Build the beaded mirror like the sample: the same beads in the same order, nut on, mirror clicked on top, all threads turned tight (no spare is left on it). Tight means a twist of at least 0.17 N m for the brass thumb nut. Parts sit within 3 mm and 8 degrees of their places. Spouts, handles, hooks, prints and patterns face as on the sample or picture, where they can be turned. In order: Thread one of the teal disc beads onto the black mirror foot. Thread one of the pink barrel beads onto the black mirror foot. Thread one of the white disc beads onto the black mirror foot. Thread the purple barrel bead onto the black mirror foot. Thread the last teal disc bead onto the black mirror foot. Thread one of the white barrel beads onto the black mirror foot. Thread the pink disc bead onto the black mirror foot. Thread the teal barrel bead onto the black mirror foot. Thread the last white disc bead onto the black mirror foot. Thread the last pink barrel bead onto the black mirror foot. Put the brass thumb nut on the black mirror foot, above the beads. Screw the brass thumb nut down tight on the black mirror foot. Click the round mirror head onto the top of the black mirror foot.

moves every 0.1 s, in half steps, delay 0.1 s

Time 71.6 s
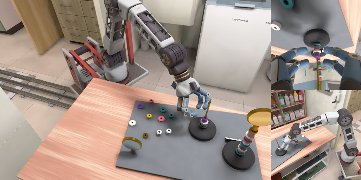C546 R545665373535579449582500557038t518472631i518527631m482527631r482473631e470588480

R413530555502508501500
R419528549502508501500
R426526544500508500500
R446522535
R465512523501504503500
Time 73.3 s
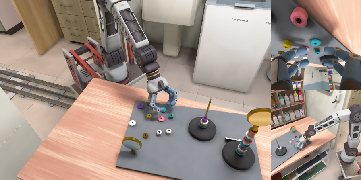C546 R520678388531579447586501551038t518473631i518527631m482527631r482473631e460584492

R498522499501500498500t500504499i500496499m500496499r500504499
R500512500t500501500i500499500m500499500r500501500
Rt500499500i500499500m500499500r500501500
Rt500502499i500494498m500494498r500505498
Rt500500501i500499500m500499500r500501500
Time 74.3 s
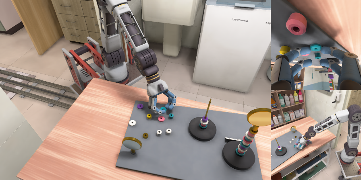C546 R520681388531579447586500551022t518482632i518520632m482516631r482484631e460584491

Rt500500498i500495497m500498499r500502499
Rt500502496i500489494m500494496r500506496
Rt500507496i500487494m500491494r500509494
hold
Rt500510496i500487495m500494498r500506498
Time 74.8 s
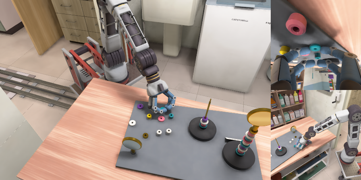C546 R520681388531579447586500551022t518480631i518518631m482507626r482493626e460584491

hold
Ri500486494
Ri500484492m500496498r500504498
Rt500510494r500504498
hold
R501490498
R501474498
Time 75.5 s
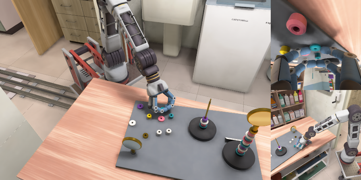C546 R520681388531579447586500551022t518480631i518519631m482506626r482494626e460584491

R508456495
R516446489498498499500
R531434476
R542424469500496500500
R547418465
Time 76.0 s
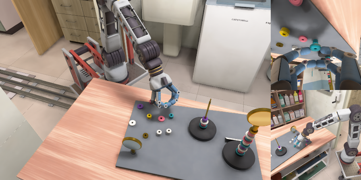C546 R526665383532579447586500552022t518480631i518519631m482506626r482494626e460584492

R548416464500496500500
R549418462500494500500
R551416463
R550416465498496499500
R550418465498496499500
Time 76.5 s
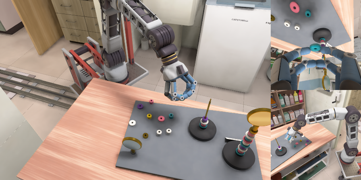C546 R539643374534579449584500555022t518480631i518519632m482506626r482494626e466586484

R552422461500496500500
R556430457500496500500
R560450455498494499500
R560472455
R548492464
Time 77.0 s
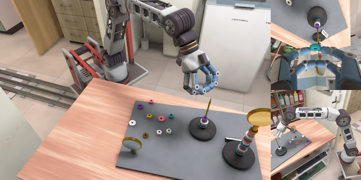C546 R554628363535579450581500558022t518480631i518519632m482506626r482494626e478594470

R532500475500498500500
R514500488
hold
R500498500
R500500500498500499500
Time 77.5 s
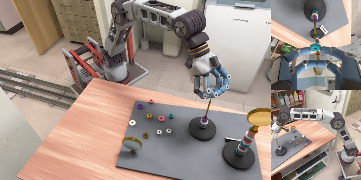C546 R559628359536579450581500559022t518480631i518519632m482506626r482494626e482597465

hold
hold
hold
hold
R500512500
R499524502
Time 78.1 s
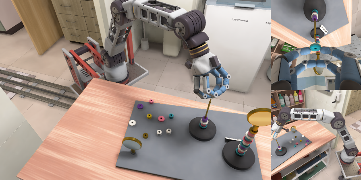C546 R559628359536579450581500559022t518480631i518519632m482506626r482494626e481597466

R499532502
R500532500
R500538500i499485492
R500544500
R499560502
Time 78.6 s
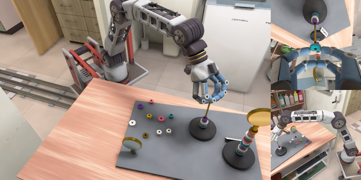C546 R559637360536578450581500559022t518480631i518519632m482506626r482494626e480596467

R499578502
R499584502
R499580502t500508496i499488495m500497499r500503499
R499560502t500503499i500496499m500499500r500501500
R499540502t500499500i500501500m500501500r500499500
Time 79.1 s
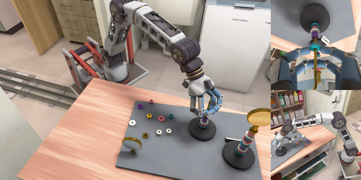C546 R559656360536578450581500559022t518480631i518519632m482507627r482494627e481596467

R499520502
Rt500498500r500499500
Rt500498500i500502500m500501500r500499500
Rt500496500i500504500m500503500r500497500
Rt500495499i500507499m500510501r500490501
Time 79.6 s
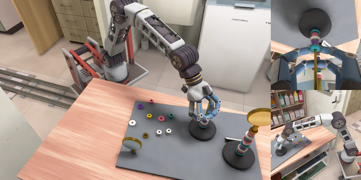C546 R558660360536579450581500559027t518478631i518521632m482508627r482492627e481596467

Rt500493500i500508499m500515502r500484502
Ri500507499m500515503r500484503
Rt501498500i500504499m500511502
R494498506i500501500m500506502
R487496518t500501499i500499500m500503501
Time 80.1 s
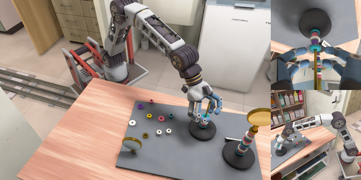C546 R558660360536579450581500559041t518471631i518529630m482526630r482474630e480596467

R469494532t500498500i500496501m500498501r500502501
R445496544t500501500i500495500r500503501
R422506532t500505500
R407526500t500505499i500497499m500497499r500502499
R401540475502498501500t500501500i500499500m500499500r500501500
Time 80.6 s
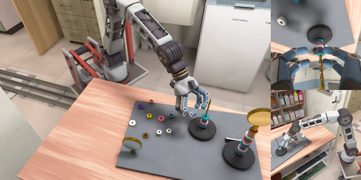C546 R542661367537578450581500559033t518475630i518524631m482524631r482476631e471590476

R397544465t500499500i500499500m500499500r500501500
R400540468t500502499i500494498m500495498r500506498
R405540471t500501500i500499500m500501500r500499500
R421534476t500502500i500501500m500501500r500498500
R444524480500498500500i500503501r500497501
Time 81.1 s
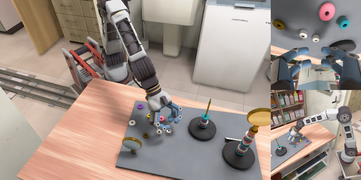C546 R518672359537579451580500560029t518476630i518522630m482522630r482478630e464590472

R470514489
hold
R497502501
hold
hold
hold
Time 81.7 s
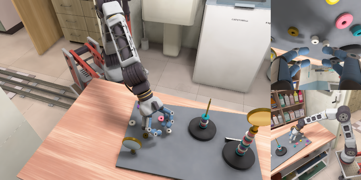C546 R514673357538579451579499561030t518477630i518523630m482523630r482477630e462590471

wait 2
R501510498
R501520498
R501528498
R500526500499500502500t500503500i500498500m500499500r500502500
R500526500t500502500
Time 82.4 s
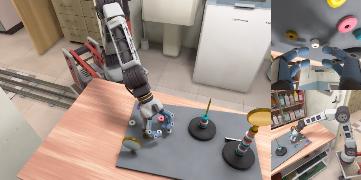C546 R514678357538579451579500561029t518477630i518523630m482523630r482477630e463591469

R500520500t500503499i500496499m500496499r500504499
Rt500500501i500499500m500499500r500501500
R500504500t500499500
Rt500502499i500495498m500496498r500505498
Rt500501500i500499501m500499501r500501501
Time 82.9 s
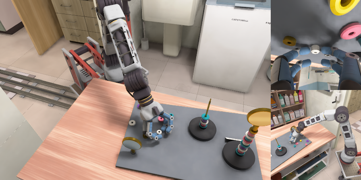C546 R514681357537579451579500561024t518479630i518520630m482520630r482480630e463591468

Rt500504501i500496501m500496501r500504501
Rt500504501i500496501m500497501r500504501
Rt500504500i500495500m500495500r500505500
Rt500499500i500499500m500495500r500505500
Rm500495500r500505500
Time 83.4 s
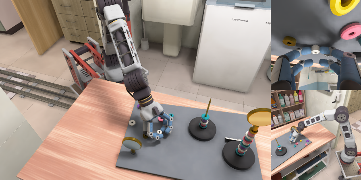C546 R514681357537579451579500561017t518483631i518516631m482515630r482486631e463591468

Ri500500499m500495500
Rt500504498i500494497m500497498r500503498
Rt500507497i500489495m500494496r500507496
Rt500509495i500487493m500492494r500509493
Rt500508496i500488494r500508495
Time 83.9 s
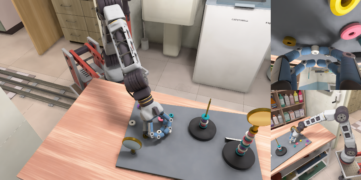C546 R514681357537579451579500561015t518483630i518514630m482507627r482494627e463591468

Rt500510496i500486494m500494497r500506497
hold
Ri500486493
hold
R500492500
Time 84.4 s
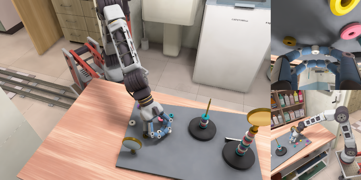C546 R514681357537579451579500561014t518484631i518515631m482507627r482494627e463591468

R500478500
R507458500
R521442501
R537428501
R553416502500502500500
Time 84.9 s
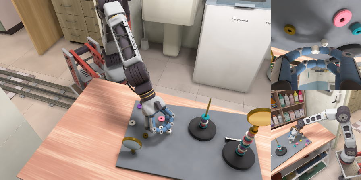C546 R518669357537579451579500561014t518484631i518515631m482507627r482494627e464590471

R563410503
R565406504
R563406503501500498500
R564406502
R566408503
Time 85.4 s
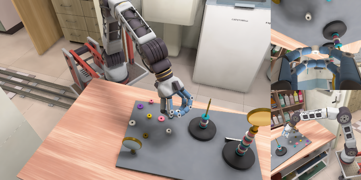C546 R534645358537579451580500560014t518484631i518515631m482507627r482494627e469590472

R571410503500502500500
R575424503
R585450503
R578472503
R559492503
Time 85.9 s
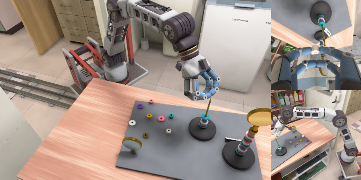C546 R554628359535579451581500559014t518484631i518515631m482507627r482494627e479596466

R534500502
R514502499
hold
R500500500
hold
hold
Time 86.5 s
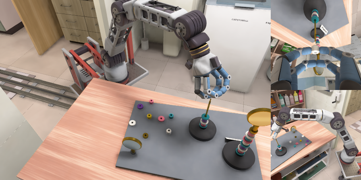C546 R559628359536579450581500559014t518484631i518515631m482507627r482494627e482597465

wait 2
R499512502
R499524502
R499530502
R500530500
R500532500
